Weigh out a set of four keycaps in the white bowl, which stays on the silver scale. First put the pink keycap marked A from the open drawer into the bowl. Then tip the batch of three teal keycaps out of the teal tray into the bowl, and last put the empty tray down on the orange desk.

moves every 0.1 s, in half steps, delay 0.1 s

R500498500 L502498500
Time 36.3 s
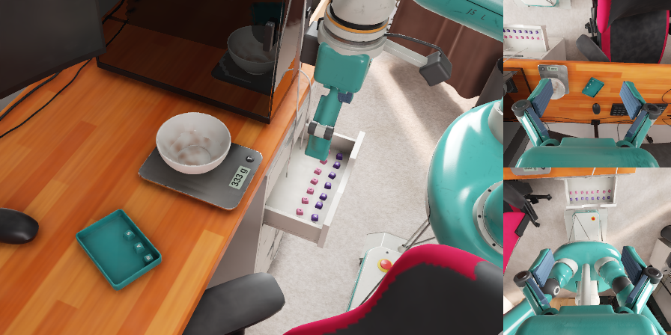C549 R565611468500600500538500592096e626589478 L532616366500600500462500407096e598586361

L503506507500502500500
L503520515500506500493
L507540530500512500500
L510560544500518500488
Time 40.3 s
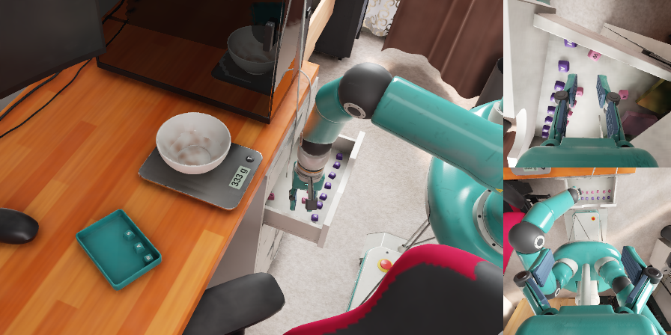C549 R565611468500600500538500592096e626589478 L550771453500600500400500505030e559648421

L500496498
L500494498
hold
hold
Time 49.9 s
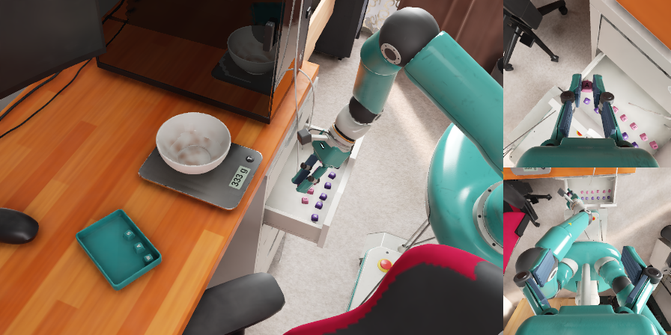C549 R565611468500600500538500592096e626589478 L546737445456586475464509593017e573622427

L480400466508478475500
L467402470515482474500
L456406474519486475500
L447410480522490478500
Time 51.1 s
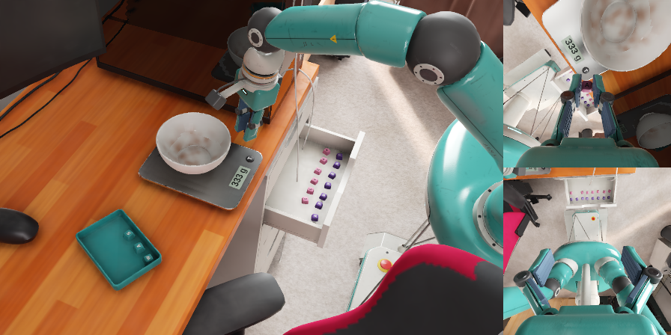C549 R565611468500600500538500592096e626589478 L503687436489599504438490578017e567608394

L405526499505490505500
L421552498503494505500
L441566498
L462564499
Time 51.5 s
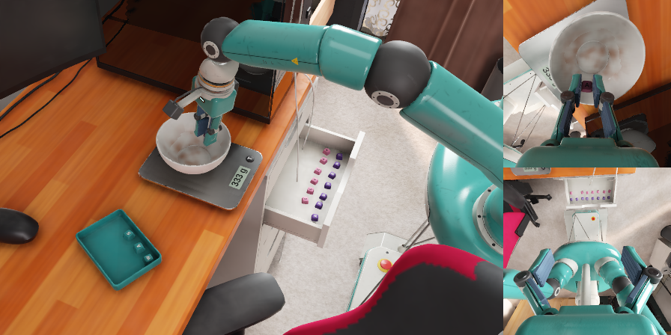C549 R565611468500600500538500592096e626589478 L488697436488599505435488575017e558625399

L478554500500498502500
L488540500
L494528499500500502510
L498514500
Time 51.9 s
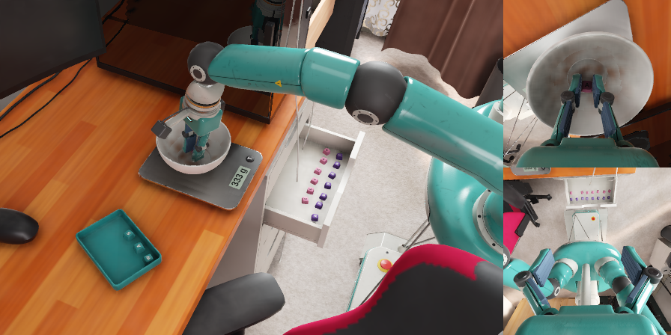C549 R565611468500600500538500592096e626589478 L485708436487599505435488575017e555633401

hold
hold
hold
hold
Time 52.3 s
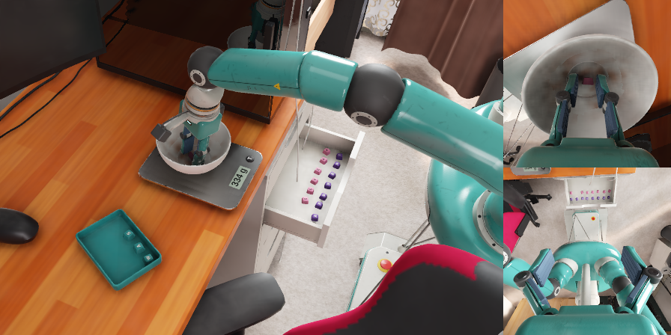C549 R565611468500600500538500592096e626589478 L485708436487599505435488575027e555633401

hold
hold
hold
L502478498
L507456497498500500497
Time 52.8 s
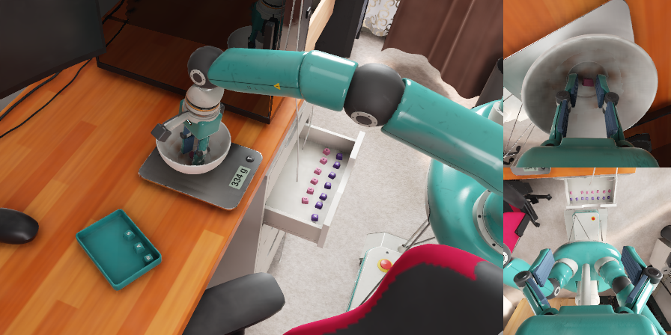C549 R565611468500600500538500592096e626589478 L485708436487599505435488575027e555632401

L509428495496500501497
L510412488493500503500
L501414460491498505500
L490434429489498504500
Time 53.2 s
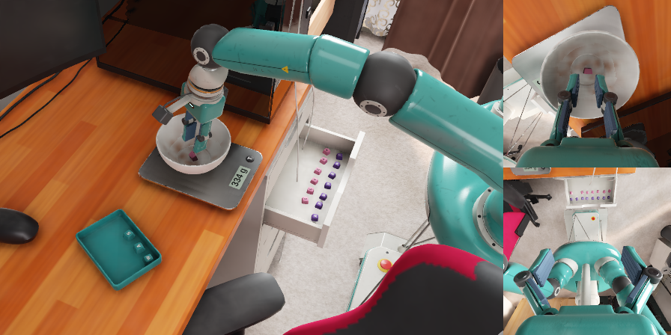C549 R565611468500600500538500592096e626589478 L486692434485599502435489575024e558623399

L476468406487500504500
L467494397487500506500
L466506394487498506500
L466506394487498506500
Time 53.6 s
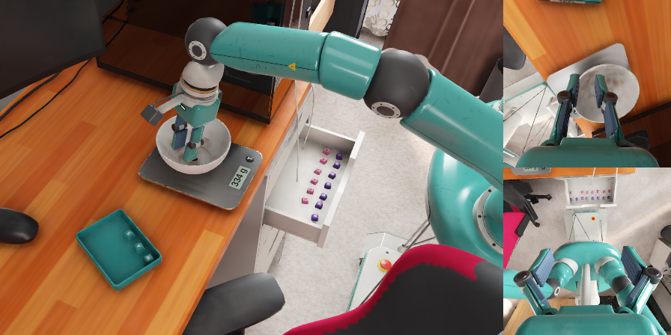C549 R565611468500600500538500592096e626589478 L480687411481598491435494576024e558622390

L466506392487500506500
L466508392487500506500
L466518396487498506500
L466532403489498506500
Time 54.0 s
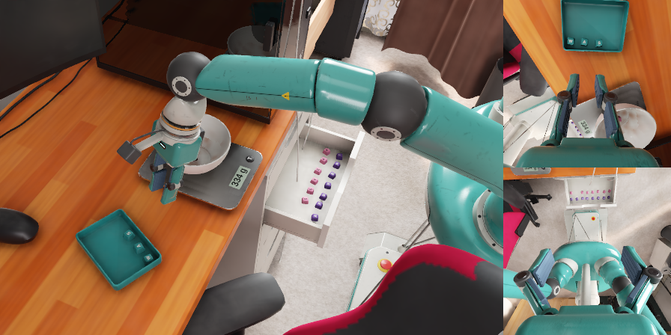C549 R565611468500600500538500592096e626589478 L472690388477596482434499576024e555626382

L472548416493500505500
L478556431495500503500
L486550453
L491536470
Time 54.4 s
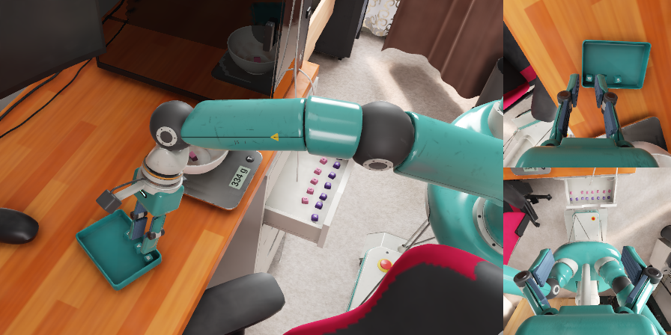C549 R565611468500600500538500592096e626589478 L467700373475595478434500575024e552634377

L496516487
hold
hold
hold
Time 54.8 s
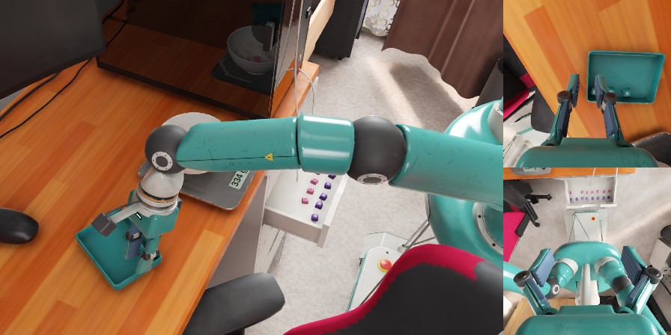C549 R565611468500600500538500592096e626589478 L466704371475594478434500575024e551636376

hold
hold
L498512498
L497528495
L497536495
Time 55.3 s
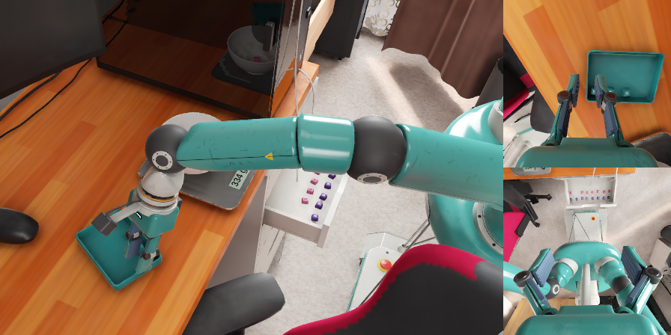C549 R565611468500600500538500592096e626589478 L466706371475594478434500575024e551638376

L497534495
L496528497
L498522498
L500512498
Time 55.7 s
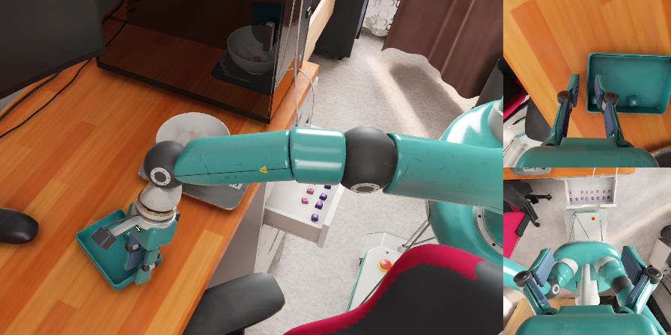C549 R565611468500600500538500592096e626589478 L465713370475594478434500575024e549643376

hold
hold
L500496500500500500476
hold
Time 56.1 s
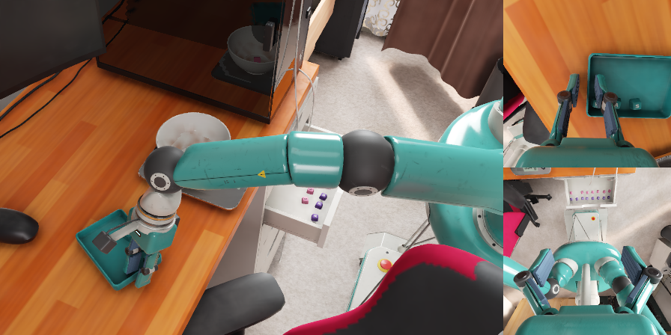C549 R565611468500600500538500592096e626589478 L465714370475594478434500575024e549643376

hold
hold
hold
hold
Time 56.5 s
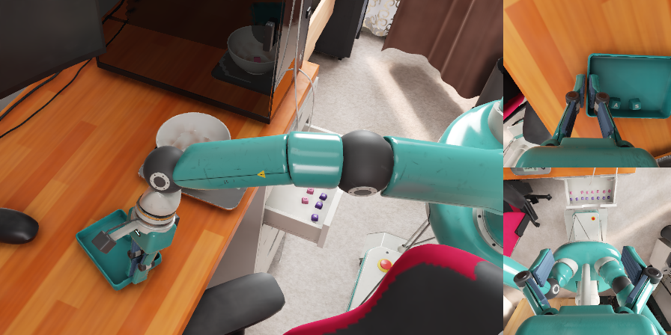C549 R565611468500600500538500592096e626589478 L465715370475594478434500575002e549643376

hold
hold
hold
hold
L504480501
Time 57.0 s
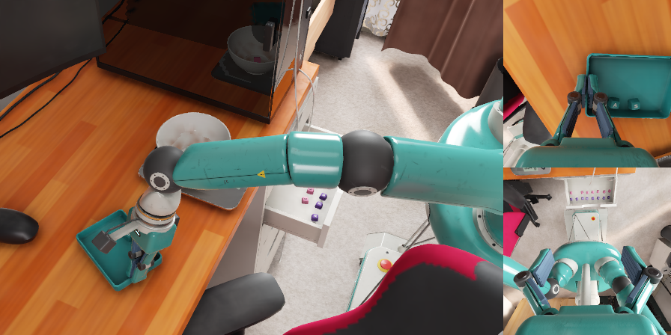C549 R565611468500600500538500592096e626589478 L465715370475594478434500575002e549643376

L507458505
L521436518500496498500
L539426531501490496500
L554426548499484492500
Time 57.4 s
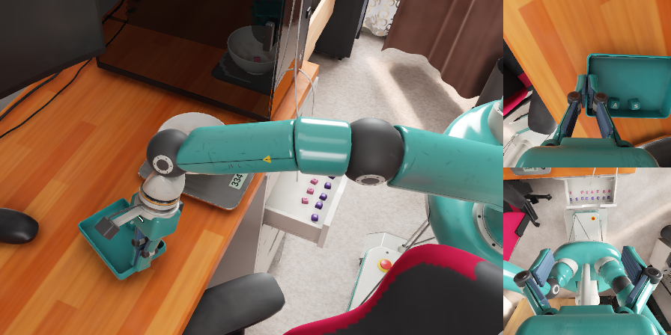C549 R565611468500600500538500592096e626589478 L469703374477595477432501573002e552633377

L565434560500478486500
L567442569501472482500
L566450573503468480500
L566456577503468480500
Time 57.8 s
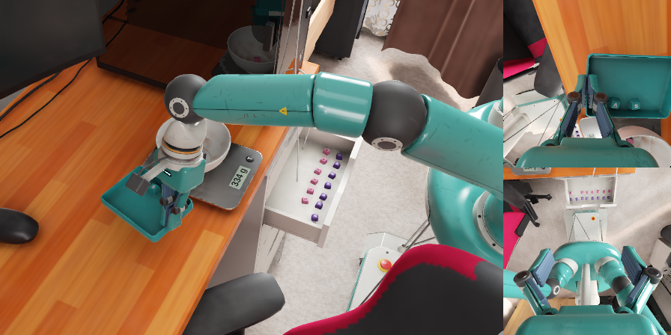C549 R565611468500600500538500592096e626589478 L484690390495597475418510557002e556624384

L565460579505468481500
L565464579505466481500
L563466580507466481500
L559470579509466481500
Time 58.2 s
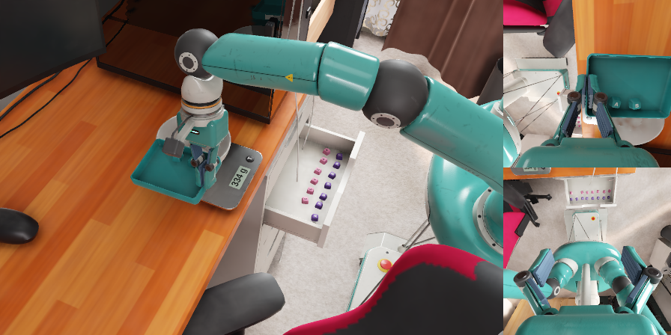C549 R565611468500600500538500592096e626589478 L496683405511597479410518539002e558622392

L557474577509466481500
L554476576511466482500
L550478574511468482500
L544482571513468484500
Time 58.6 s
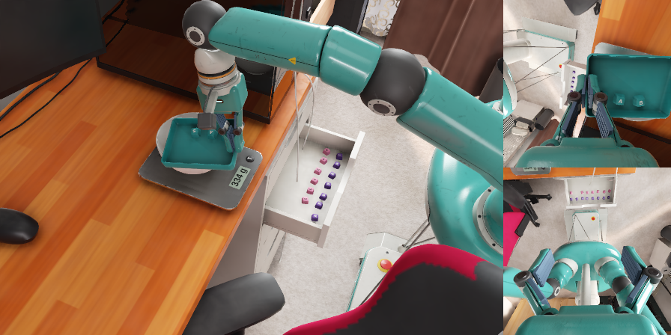C549 R565611468500600500538500592096e626589478 L508678421527596491406528517002e558624398

L539482566513466486500
L534484561515466486500
L527486556517468487500
L520486546516470489500
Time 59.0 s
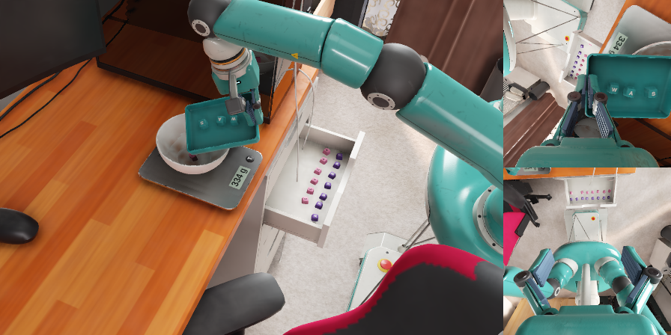C549 R565611468500600500538500592096e626589478 L515676434537593508407537498002e559623400

L513488539514472490500
L508490526511478494500
L505494517507484495500
hold
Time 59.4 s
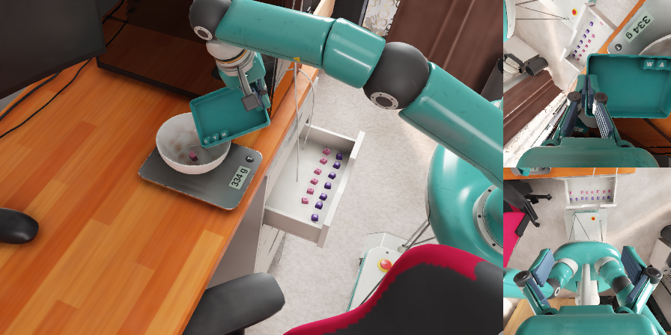C549 R565611468500600500538500592096e626589478 L517674441540589522411543485002e559621398

L502498502502498500500
hold
L500496498
hold
L496492499504496499500
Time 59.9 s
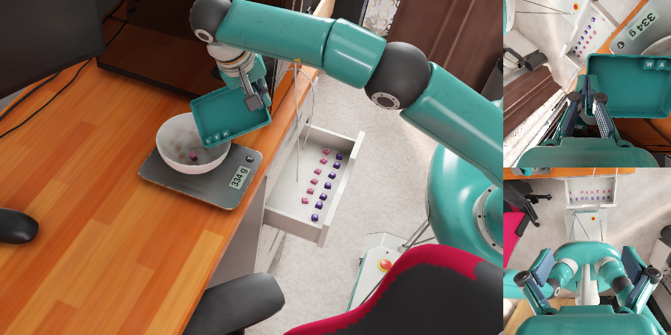C549 R565611468500600500538500592096e626589478 L517674441539589523411543485002e559621398

L492488501511492496500
L486484500517486493500
L482480501522482490500
L477480502526480488500
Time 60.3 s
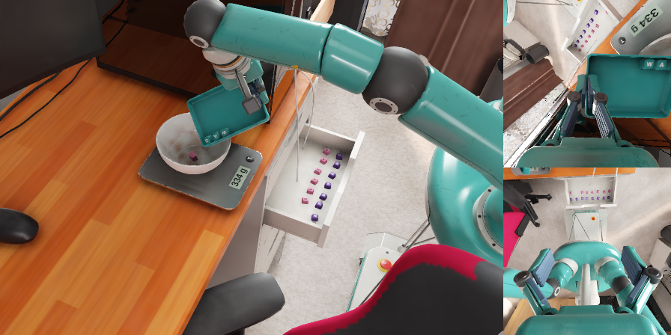C549 R565611468500600500538500592096e626589478 L514672441541585534414548482002e557623395

L475482502528478489500
L475486502530476491500
L478488500532476493500
L478490498532478493500
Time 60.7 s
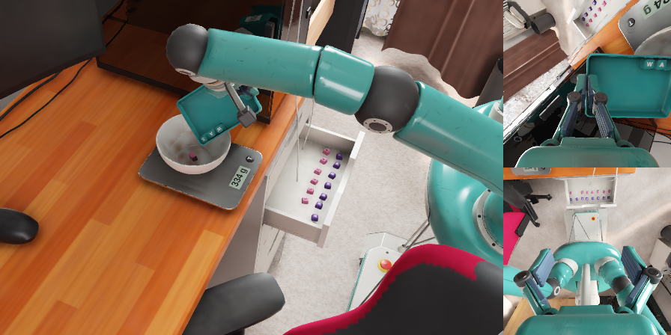C549 R565611468500600500538500592096e626589478 L509669442538570561422560480002e556625387

L478492498530478493500
L480494498529476495500
L482496497531476497500
L485498495531478499500
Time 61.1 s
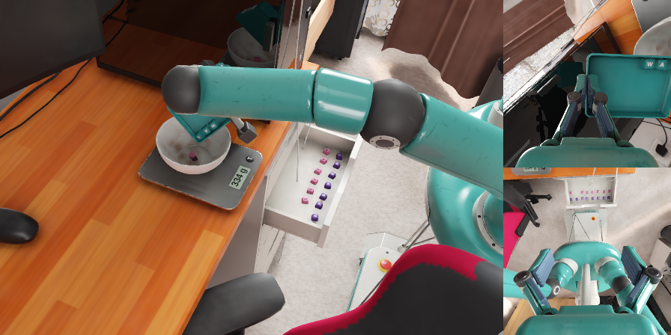C549 R565611468500600500538500592096e626589478 L504668442531554578428567482002e556624379

L485500493530478501500
L489500492530478501500
L494502489532476502500
L498502487532476504500
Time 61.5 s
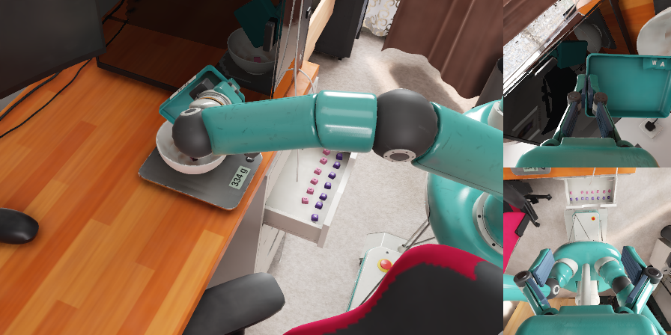C549 R565611468500600500538500592096e626589478 L501669440516535592430570486002e558621372

L502504486530478505500
L505504485529478507500
L507504483529478507500
L511504482529478509500
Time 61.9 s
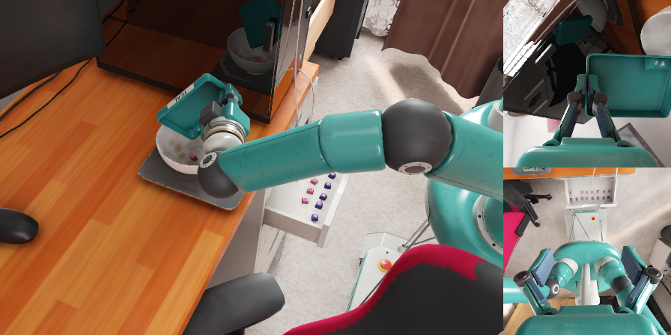C549 R565611468500600500538500592096e626589478 L502670437498513599430570490002e560620365

L513504482528478511500
L515506482530478511500
L517508485528480513500
L516510489526480513500
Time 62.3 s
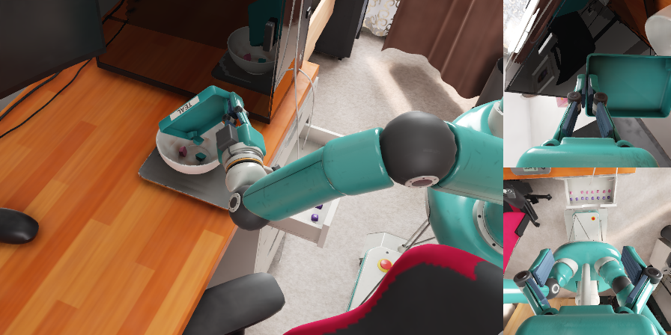C549 R565611468500600500538500592096e626589478 L504672433481490598426567493002e559623362

L517512493524482512500
L516508493518484511500
L509504494513490508500
L505500497
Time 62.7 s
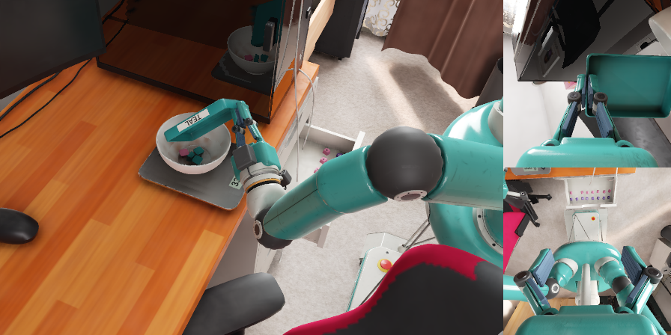C549 R565611468500600500538500592096e626589478 L508675431470473591421561493002e557628362

L502500500502498500500
hold
hold
L502496500
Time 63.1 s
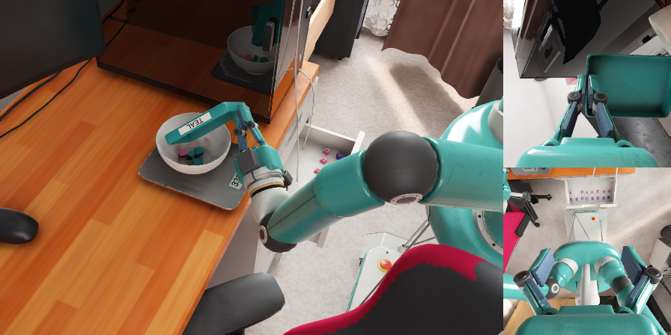C549 R565611468500600500538500592096e626589478 L508675431469472591421561492002e556628362

hold
L500496498497502504500
L500494498493504507500
L499494496486508510500
L497492493479512515500
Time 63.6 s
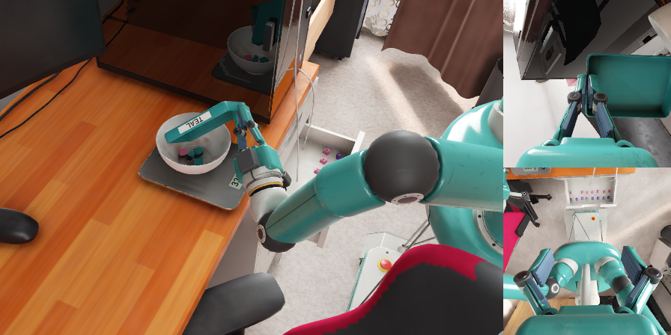C549 R565611468500600500538500592096e626589478 L508675431472474593419558492002e557627361

L496492489475514518500
L494494487472514519500
L492498486470514519500
L491500484470516519500
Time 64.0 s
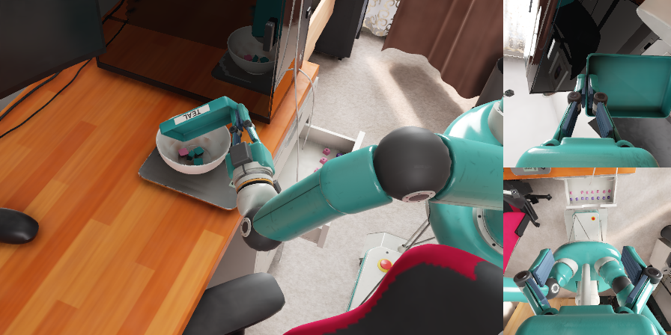C549 R565611468500600500538500592096e626589478 L506674429484490598411545491002e559623359

L491500482470516519500
L491502482470514519500
L489504482470514519500
L487506479470516519500
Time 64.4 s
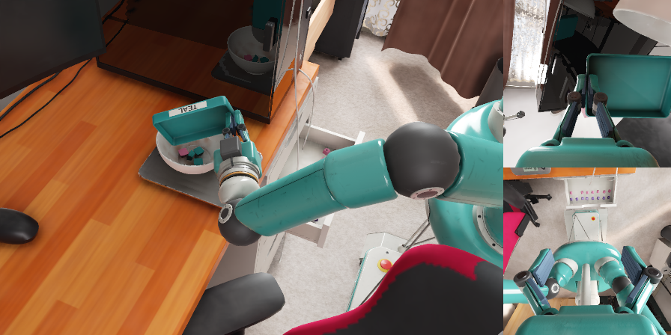C549 R565611468500600500538500592096e626589478 L504675425496511599405531493002e560621359

L486508477470516519500
L486508477470514519500
L486510475470514519500
L484510473468514519500
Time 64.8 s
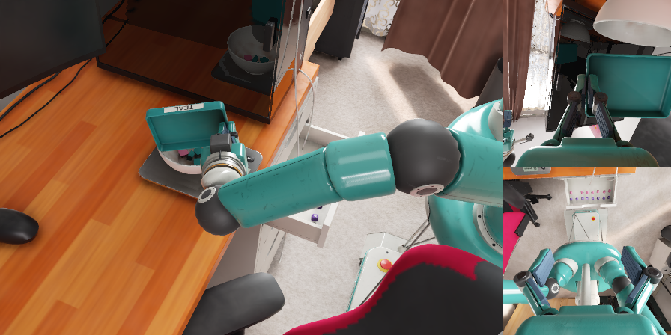C549 R565611468500600500538500592096e626589478 L501678420504533594401516499002e560621361

L483514473469514517500
L481514470471514517500
L481516470470516519500
L479516470468516519500
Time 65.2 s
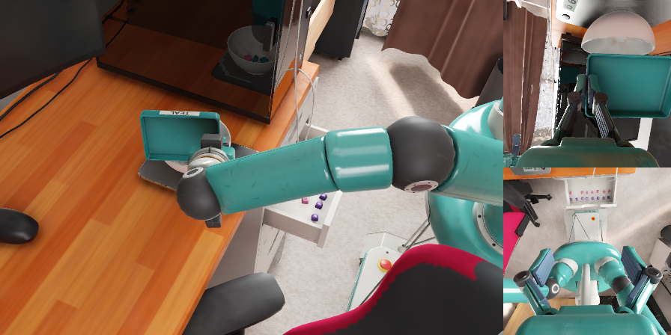C549 R565611468500600500538500592096e626589478 L497681414508554584400504507002e559623363

L479518468469514517500
L478518466471514517500
L478520466471516517500
L478520466468516519500
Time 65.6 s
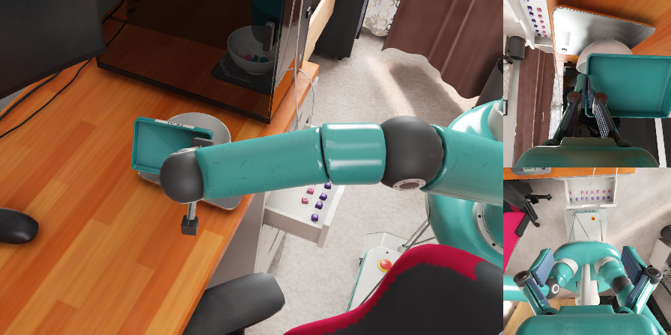C549 R565611468500600500538500592096e626589478 L492686407509573568402494519002e556626366

L476522465468514519500
L474520463469514517500
L474520461469516517500
L474522461469516517500
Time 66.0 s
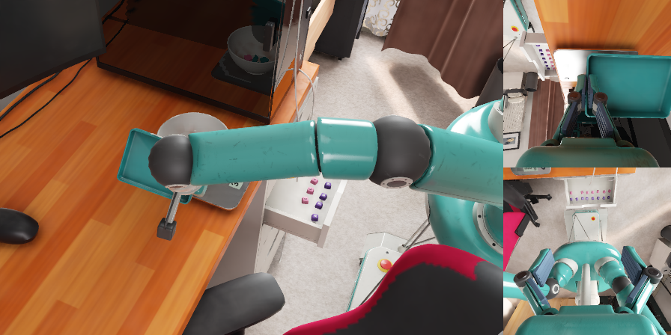C549 R565611468500600500538500592096e626589478 L486692398505589545407487534002e554630369

L474522463469516517500
L474522463469516517500
L472522461469516517500
L472522461469516515500
